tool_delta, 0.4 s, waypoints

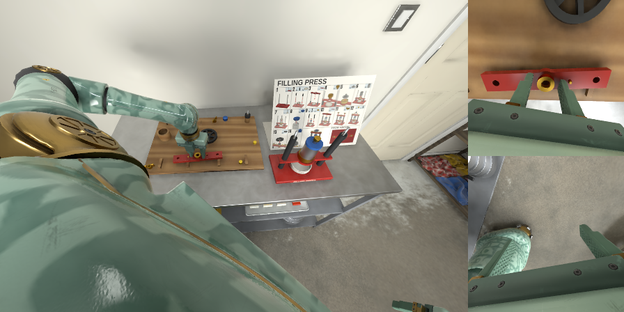R 533 638 -134, 0 100 0, 77 0 -64, 110. L -157 543 393, 0 100 0, 99 0 -15, 43. Base. Head 40 55. Camera 1391, 0 82 58, 100 0 0

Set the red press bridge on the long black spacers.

R500500500 L500500500500501500471 B500500500
